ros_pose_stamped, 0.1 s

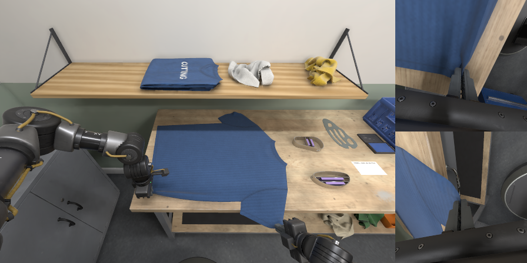R 289 -308 176, 52 12 -84, -83 -14 -53, 3. L 426 205 180, 1 0 -100, -100 -4 -1, 4. Base. Head 0 46. Camera 130 -1 864, 70 0 -72, 0 -100 0
right_pose: {position: {x: 0.2889, y: -0.3077, z: 0.1755}, orientation: {x: -0.736, y: 0.617, z: -0.167, w: 0.223}}
right_gripper: {position: 0.0028}
left_pose: {position: {x: 0.4260, y: 0.2052, z: 0.1795}, orientation: {x: -0.722, y: 0.692, z: -0.001, w: 0.004}}
left_gripper: {position: 0.0038}
base: {forward: 0.0000, left: 0.0000, turn_left: 0.000}
head: {pan: -0.001, tilt: 0.801}

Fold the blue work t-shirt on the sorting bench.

right_pose: {position: {x: 0.2662, y: -0.3073, z: 0.1781}, orientation: {x: -0.735, y: 0.640, z: -0.134, w: 0.179}}
right_gripper: {position: 0.0000}
left_pose: {position: {x: 0.4092, y: 0.2061, z: 0.1804}, orientation: {x: -0.722, y: 0.692, z: 0.000, w: 0.003}}
left_gripper: {position: 0.0000}
